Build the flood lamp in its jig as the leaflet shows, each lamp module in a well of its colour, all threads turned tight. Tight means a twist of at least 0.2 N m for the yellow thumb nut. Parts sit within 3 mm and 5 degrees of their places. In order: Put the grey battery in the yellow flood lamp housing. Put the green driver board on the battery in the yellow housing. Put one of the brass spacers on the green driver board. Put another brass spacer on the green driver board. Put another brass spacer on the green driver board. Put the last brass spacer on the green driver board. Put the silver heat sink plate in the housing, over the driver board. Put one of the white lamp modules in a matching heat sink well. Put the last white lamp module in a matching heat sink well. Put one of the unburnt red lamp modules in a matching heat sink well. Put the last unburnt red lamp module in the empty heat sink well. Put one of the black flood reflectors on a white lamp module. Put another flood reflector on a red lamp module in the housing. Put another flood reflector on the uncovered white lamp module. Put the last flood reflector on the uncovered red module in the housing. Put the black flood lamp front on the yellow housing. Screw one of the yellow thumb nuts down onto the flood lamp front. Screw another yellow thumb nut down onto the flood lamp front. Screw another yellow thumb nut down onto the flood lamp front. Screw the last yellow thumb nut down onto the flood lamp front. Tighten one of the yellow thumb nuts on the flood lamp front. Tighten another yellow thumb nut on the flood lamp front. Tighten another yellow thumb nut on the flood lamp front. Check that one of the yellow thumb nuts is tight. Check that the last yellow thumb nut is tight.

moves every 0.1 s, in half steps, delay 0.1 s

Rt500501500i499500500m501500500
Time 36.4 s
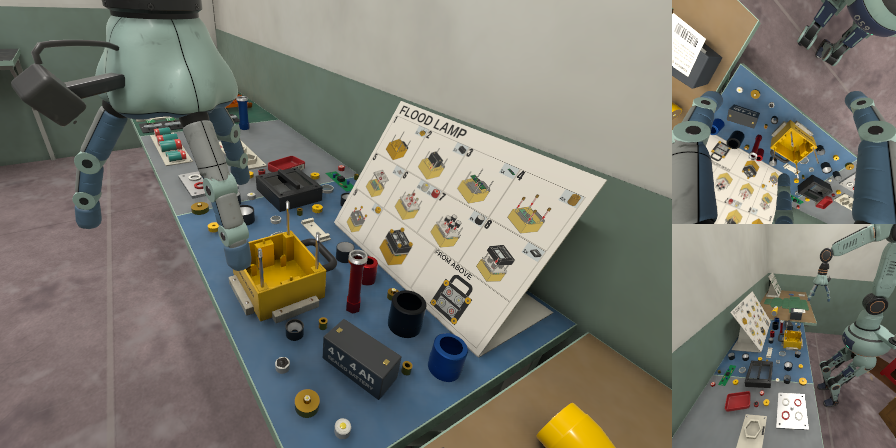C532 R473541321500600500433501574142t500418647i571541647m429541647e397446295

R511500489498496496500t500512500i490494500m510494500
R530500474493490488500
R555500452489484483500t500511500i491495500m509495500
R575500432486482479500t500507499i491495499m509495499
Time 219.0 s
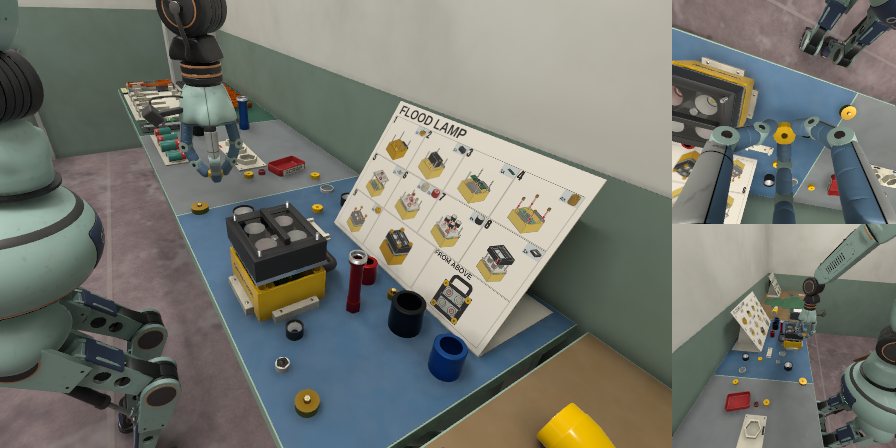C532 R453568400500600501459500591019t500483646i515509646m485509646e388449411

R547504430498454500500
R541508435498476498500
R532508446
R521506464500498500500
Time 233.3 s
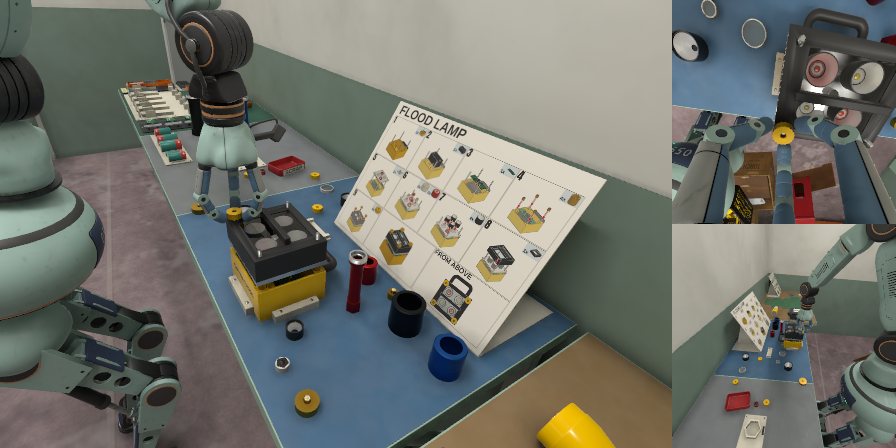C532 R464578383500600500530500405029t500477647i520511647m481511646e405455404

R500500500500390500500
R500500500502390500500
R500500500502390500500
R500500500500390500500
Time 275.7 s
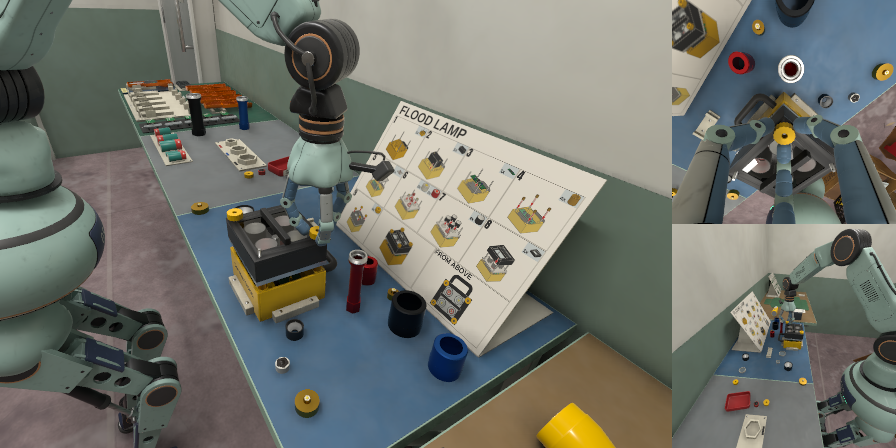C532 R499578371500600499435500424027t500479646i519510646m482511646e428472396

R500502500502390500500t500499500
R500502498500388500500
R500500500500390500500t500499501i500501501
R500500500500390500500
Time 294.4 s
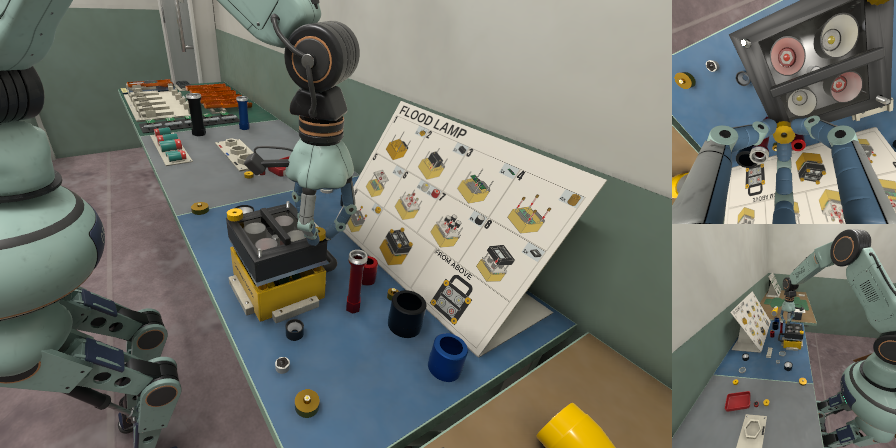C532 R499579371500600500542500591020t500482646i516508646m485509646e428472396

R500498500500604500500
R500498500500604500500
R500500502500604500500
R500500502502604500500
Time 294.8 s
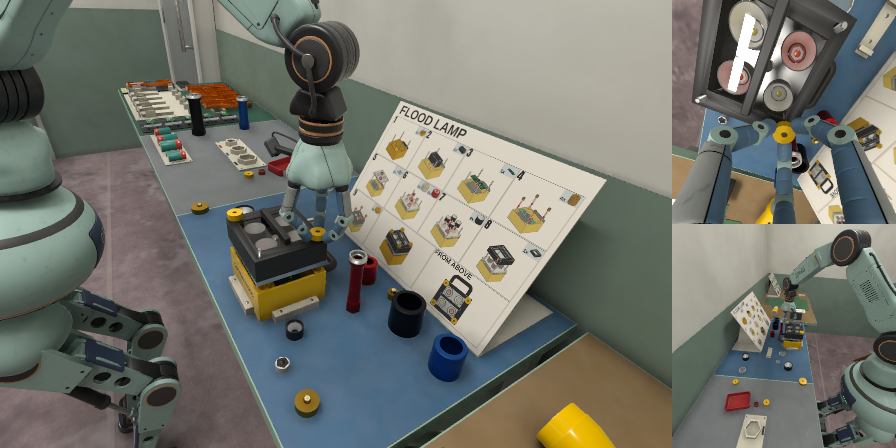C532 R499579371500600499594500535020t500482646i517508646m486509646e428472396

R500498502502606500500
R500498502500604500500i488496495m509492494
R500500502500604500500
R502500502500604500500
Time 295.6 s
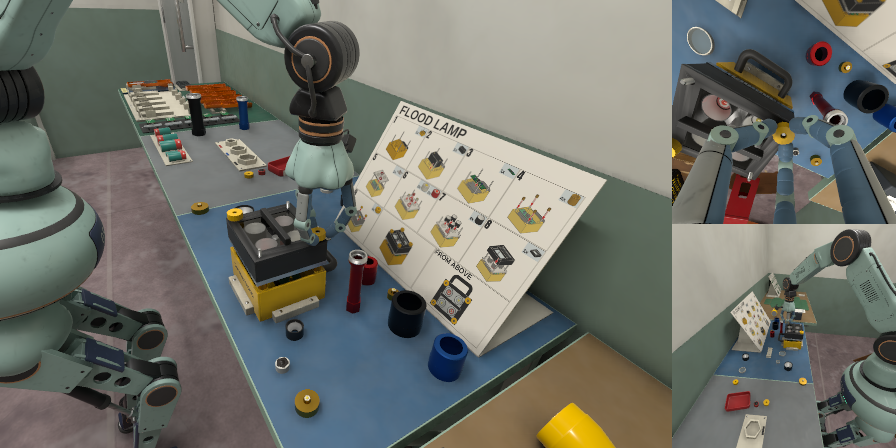C532 R499579371500600500554500416020t500482646i516506646m486511646e428472396

hold
Ri487501495
hold
R500500500500508500500
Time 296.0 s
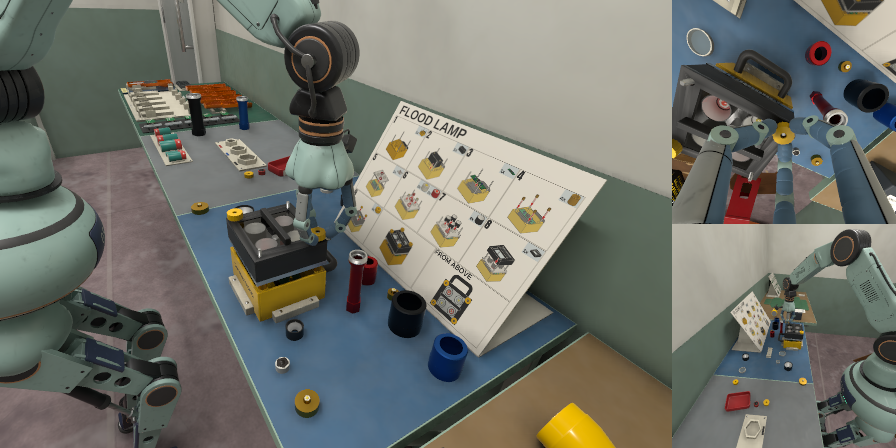C532 R499579371500600500554500416020t500482646i516507646m485510646e428472396

R500500500500544500500
R500498500500584500500
R500498500500602500500t500509496m508487494
R500500500500598500500
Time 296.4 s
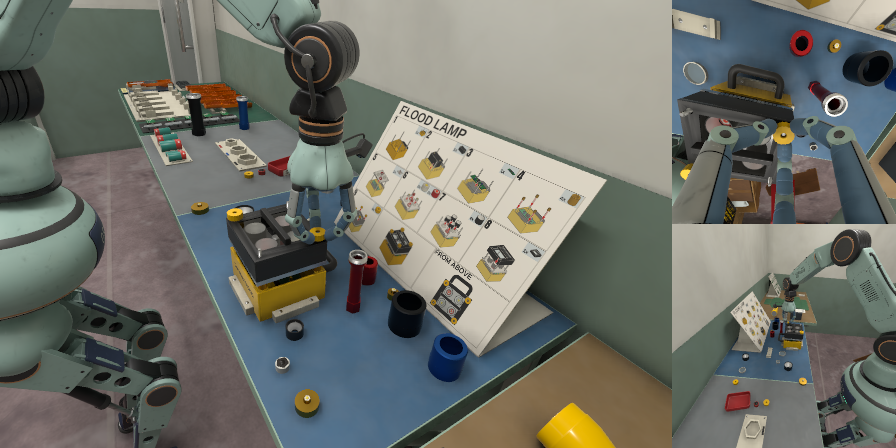C532 R499579371500600500515500401020t500482646i516508646m485510646e428472396

R500500500500560500500
R500498500500522500500
hold
Ri487501495m507486494
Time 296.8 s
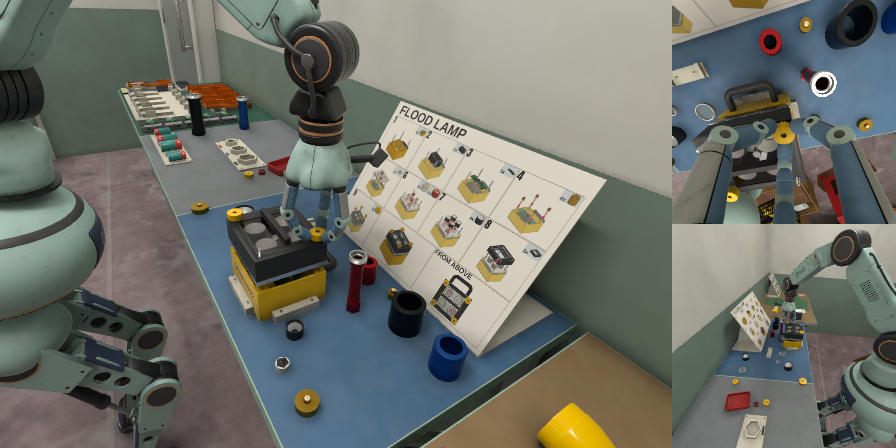C532 R499579371500600500479500402020t500482646i516507646m485510646e428472396

hold
hold
Rt500505498i494500498m504494497
Rt500501500i500499500m500501500
R500496500t500498500i502501500m498502500
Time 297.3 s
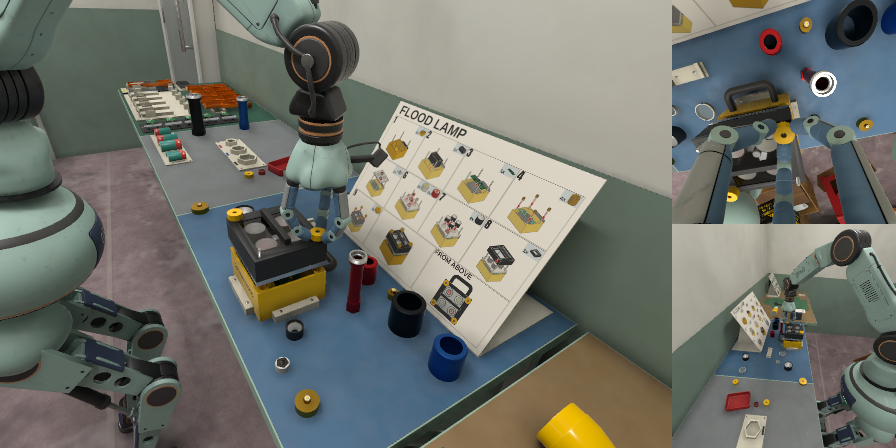C532 R499579371500600500479500402020t500482646i516507646m484509646e428472396

Rt500496500i503502500m496502500
R500496500t500496500i503503500
R500494502t500497500i502502500
R500480506t500498500i502502500m498501500
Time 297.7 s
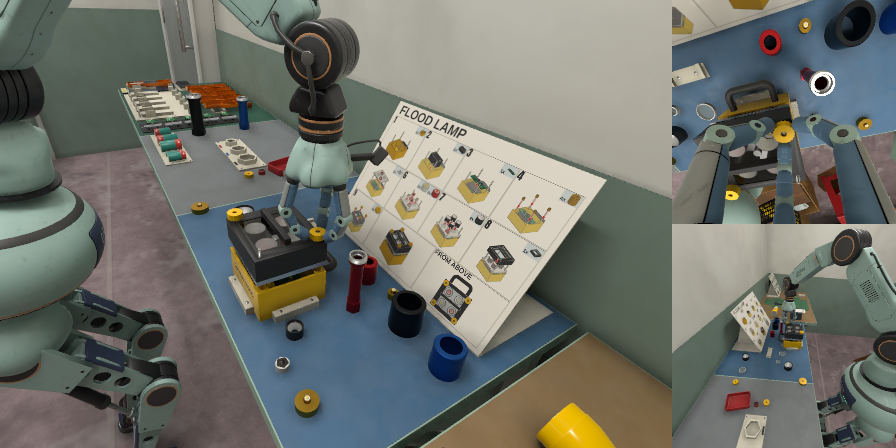C532 R499578371500600500478500402028t500478646i519509646m481512646e428472396

R499466514t500498500i501502500
R497472538m498500500
R495488567
R493498597i501501500
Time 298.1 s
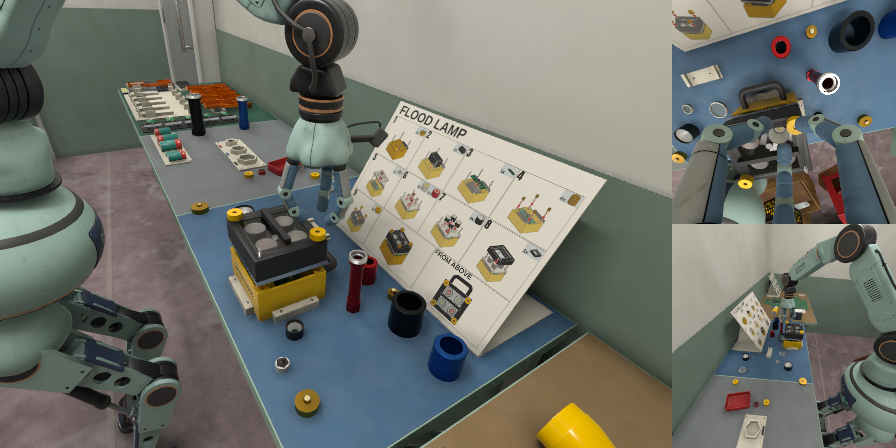C532 R499572377500600500478500402032t500476646i521511646m479512646e425469398

R493500619
R491500629
R491500629
R490500631
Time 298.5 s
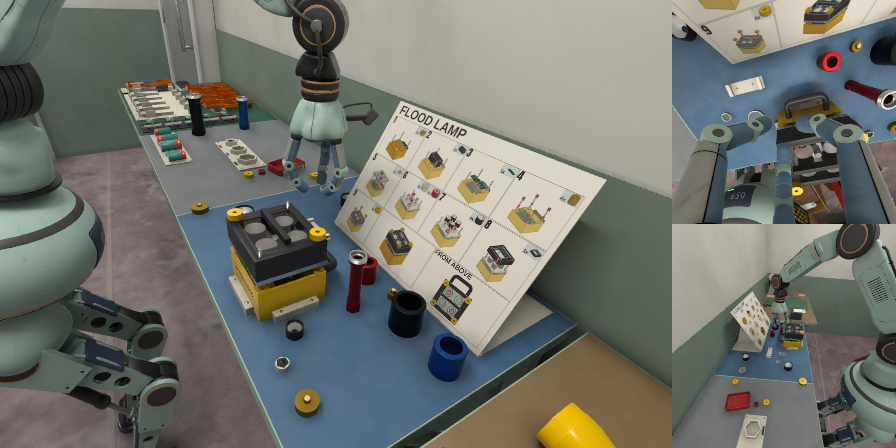C532 R497572403500600499478499402033t500476646i521512646m479512646e422467408

R489500629
R492500631
R491502629
R491512629
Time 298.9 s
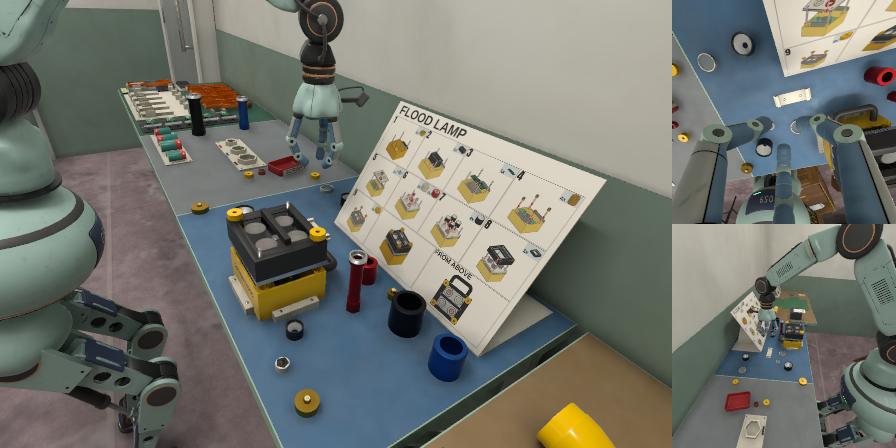C532 R496572432500600499478499402033t500476646i521512646m479512646e421467419

R491522627
R491536621
R493552619
R494564613
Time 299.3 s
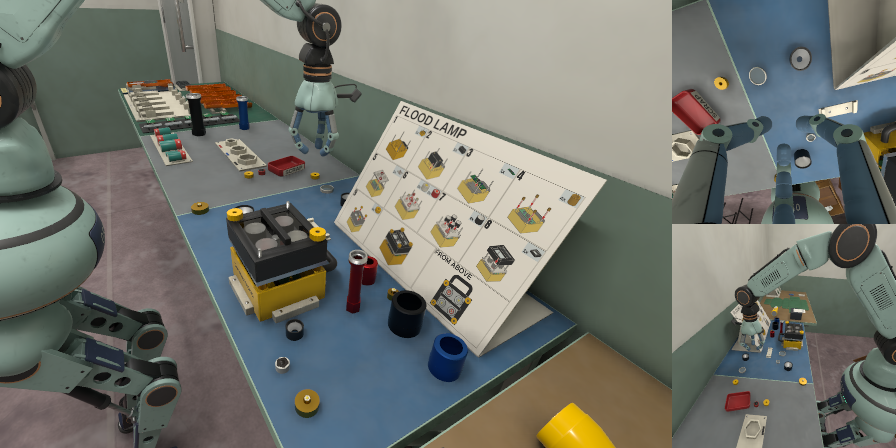C532 R494578460500600499478499402033t500476646i521512646m479512646e423472431

R494572607
R493574599
R494568587
R495560563502498500500
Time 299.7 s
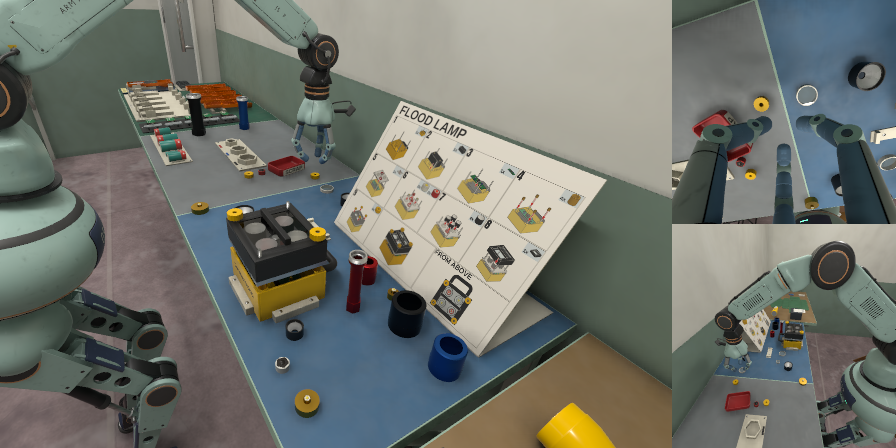C532 R493594483500600499478499402033t500476646i521512646m479512646e428484444

R497546534
R499526514
hold
hold
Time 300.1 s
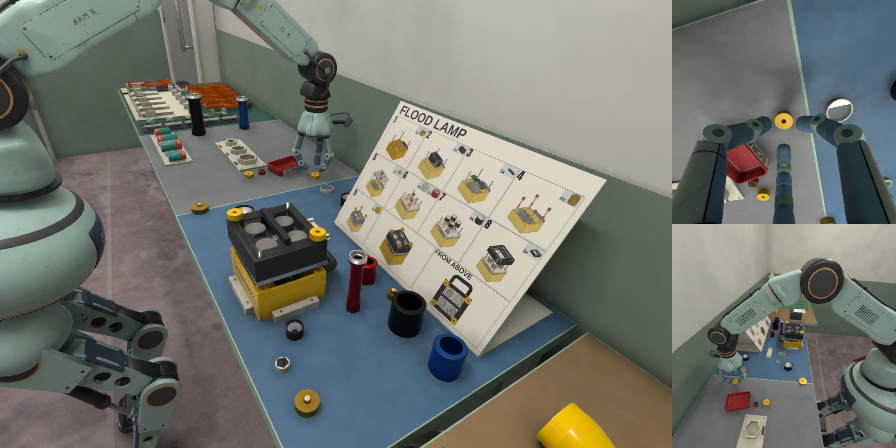C532 R492602490500600500479500402033t500476646i521512646m479512646e431493450

hold
hold
hold
R502516502500504500500
R504532502500508500500
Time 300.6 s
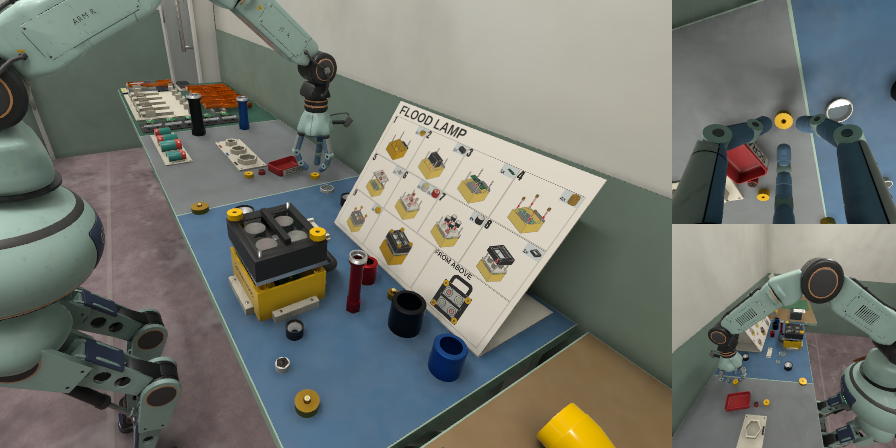C532 R492602490500600500479500402033t500476646i521512646m479512646e431493450

R502536500
R500528500
R500516500
hold
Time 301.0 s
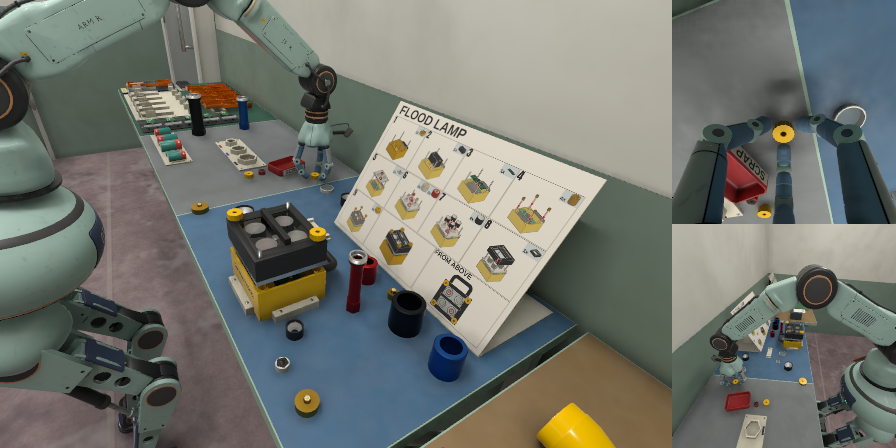C532 R493609490500600500476500403033t500476646i521512646m479512646e433497451

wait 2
Rt500504500i492496500m504498500
hold
Rt500504500i496498500
Rt500504500i496498500m504498500
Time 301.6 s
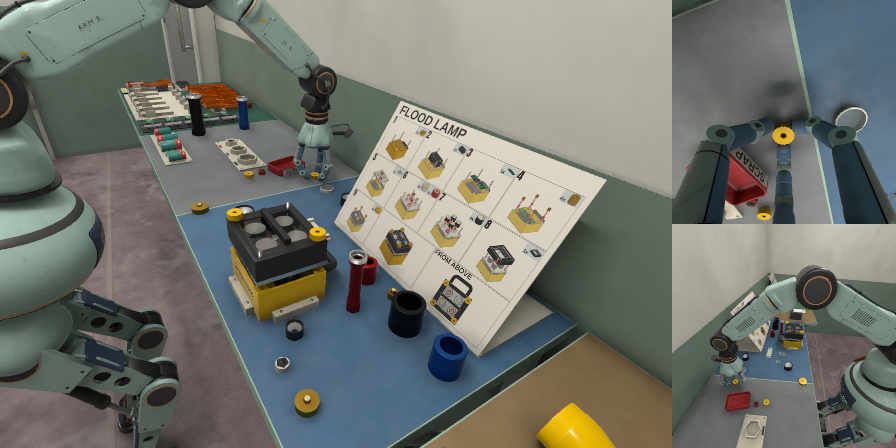C532 R493609490500600500476500403025t500479646i516509646m482511646e433497451

Rt500504500m504498500
Rt500501500i499500500m501499500
Rt500504497i493496496m507496496
Rt500509495i487493492m513492492
